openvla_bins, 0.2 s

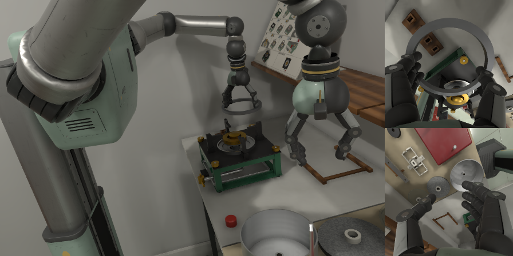R 242 45 581, 16 91 39, -95 3 32, 51, tips 0 -35 145, 23 33 146, 0 34 147, -23 33 147. L 205 -104 1297, 15 90 41, 83 11 -54, 111, tips 0 65 146, 23 -59 147, 0 -64 148, -23 -59 147. Base. Camera 1448, -17 -91 -38

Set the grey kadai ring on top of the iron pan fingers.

128 128 128 128 128 128 104 128 128 128 128 128 128 128 128 128 128 128 128 119 128 102 127 130 128 255 128 128 128 128 128 128 128 128 128 128 128 128 128 128 128
